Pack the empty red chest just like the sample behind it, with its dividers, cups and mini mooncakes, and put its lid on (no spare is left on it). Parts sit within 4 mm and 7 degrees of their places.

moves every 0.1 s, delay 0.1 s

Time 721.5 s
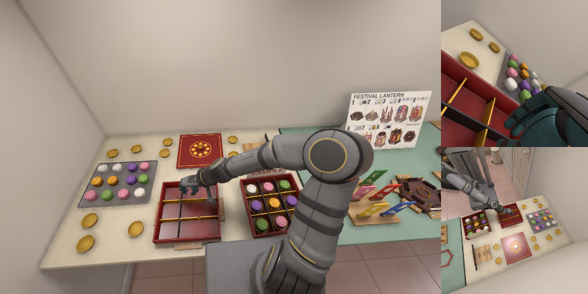C547 R471652336488599503406488532014t513526604i518552605m504553605e553556299 E495548

R529496522500523500500
R529497522500524500500e523505493
R530497522500524500500e521505493
R529497522500524500500e519505494
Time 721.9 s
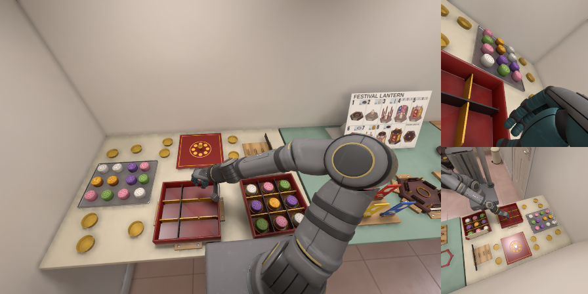C547 R480651343489599506416488554014t513526604i518552605m504553605e559557297 E495548

R529498522500524500500
R529498522500523500500
R529498522500524499500
R529498522500524499500
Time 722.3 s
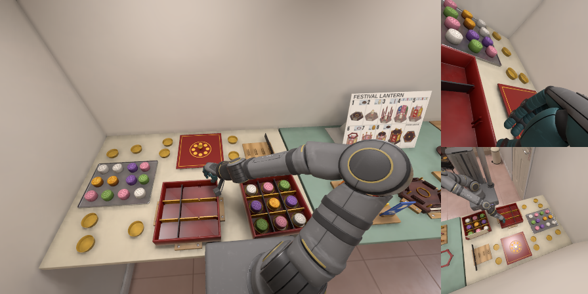C547 R490651350491599508435488575014t513526604i518552605m504553605e566559295 E495548

R529499522500524499500
R529499522501523500500
R529500522501523500500
R529500522500524500500
